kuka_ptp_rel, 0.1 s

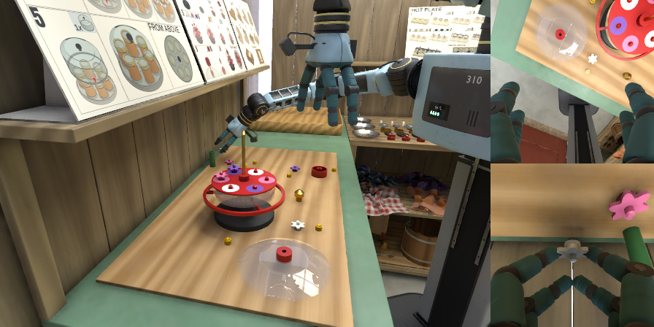R joints 59 70 -67 78 -128 47 135, 616 -541 67, 61 -28 -74, 43 90 0, 27, tips 19 -21 131, 19 22 131, -19 9 127, -19 -7 127. L joints 123 17 -105 68 -59 98 -41, 517 77 316, 0 0 -100, 0 -100 0, 112, tips 19 66 131, 19 -66 131, -19 -66 131, -19 66 131. Torso joints 649. Base. Camera 795 584 427, -22 -91 -36, -97 24 -1

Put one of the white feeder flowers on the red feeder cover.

R: PTP_REL {A1 0.92, A2 0.43, A3 0.61, A4 3.58, A5 -0.74, A6 3.04, A7 1.57}
R: GRIP(12.0)
